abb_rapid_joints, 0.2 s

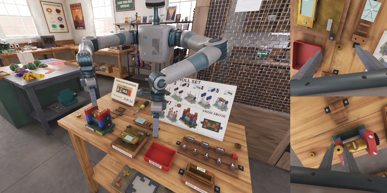R joints 87 12 -95 62 -90 83 -100, 740 -59 140, 0 0 -100, 49 87 0, 26. L joints 87 43 -106 83 -90 71 -26, 678 326 74, 1 0 -100, -92 -40 -1, 104. Torso joints 811. Base. Camera 1173 557 538, -76 -46 -46, -51 86 -1
T_ROB_R: MoveAbsJ [87.1,11.9,-95.4,62.3,-90.1,83.2,-100.1], vmax, fine, tool0;
T_ROB_R: g_MoveTo 26.3;
T_ROB_L: MoveAbsJ [87.4,42.7,-106.3,82.8,-90.2,71.4,-25.7], vmax, fine, tool0;
T_ROB_L: g_MoveTo 103.6;
Set_torso [811.0];
Set_base [0.0,0.0,0.0];

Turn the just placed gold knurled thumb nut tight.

T_ROB_R: MoveAbsJ [87.4,11.8,-95.9,61.9,-89.5,83.3,-71.4], vmax, fine, tool0;
T_ROB_R: g_MoveTo 20.2;
